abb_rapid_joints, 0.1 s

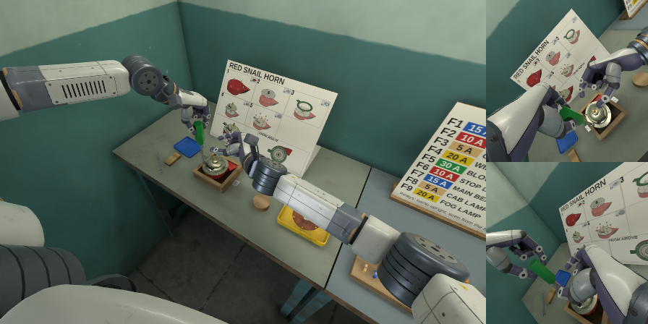R joints 55 -3 -83 70 -4 -20 140, 555 309 164, -5 95 -31, 100 5 0, 23, tips 15 20 124, 15 73 125, 6 44 74, -10 40 66, -21 39 59. L joints 110 74 -120 102 92 -41 1, 556 371 206, 0 0 -100, -91 42 0, 11, tips 17 -28 124, 15 -63 125, 7 -45 62, -10 -43 56, -22 -41 51. Torso joints 776. Base. Head 24 48. Camera 122 32 646, 61 27 -74, 41 -91 0
T_ROB_R: MoveAbsJ [55.1,-3.5,-82.9,69.8,-3.8,-20.2,140.0], vmax, fine, tool0;
T_ROB_R: g_MoveTo 23.3;
T_ROB_R: Set_thumb [15.0,20.2,124.1];
T_ROB_R: Set_index [15.3,73.3,124.9];
T_ROB_R: Set_middle [6.4,43.8,74.0];
T_ROB_R: Set_ring [-9.8,40.2,65.9];
T_ROB_R: Set_little [-21.5,38.9,59.4];
T_ROB_L: MoveAbsJ [109.8,74.3,-119.7,101.8,92.3,-41.4,1.3], vmax, fine, tool0;
T_ROB_L: g_MoveTo 10.8;
T_ROB_L: Set_thumb [17.4,-28.3,124.0];
T_ROB_L: Set_index [15.1,-63.4,125.3];
T_ROB_L: Set_middle [6.9,-44.7,62.5];
T_ROB_L: Set_ring [-10.2,-42.9,56.3];
T_ROB_L: Set_little [-21.7,-41.3,51.2];
Set_torso [775.7];
Set_base [0.0,0.0,0.0];
Set_head [24.0,48.0];

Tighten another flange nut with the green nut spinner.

T_ROB_R: MoveAbsJ [55.2,-3.4,-82.9,69.9,-3.8,-20.3,140.0], vmax, fine, tool0;
T_ROB_R: g_MoveTo 23.0;
T_ROB_R: Set_thumb [15.1,20.2,124.1];
T_ROB_R: Set_index [15.3,73.2,124.8];
T_ROB_R: Set_middle [6.4,43.9,74.2];
T_ROB_R: Set_little [-21.1,39.3,59.1];
T_ROB_L: MoveAbsJ [111.5,74.3,-121.4,103.8,85.8,-41.8,11.6], vmax, fine, tool0;
T_ROB_L: g_MoveTo 0.0;
T_ROB_L: Set_thumb [15.2,-45.2,119.1];
T_ROB_L: Set_index [18.3,-45.1,119.2];
T_ROB_L: Set_middle [6.8,-45.0,63.2];
T_ROB_L: Set_ring [-10.6,-42.5,55.7];
T_ROB_L: Set_little [-21.0,-40.4,51.8];
Set_head [23.9,48.0];
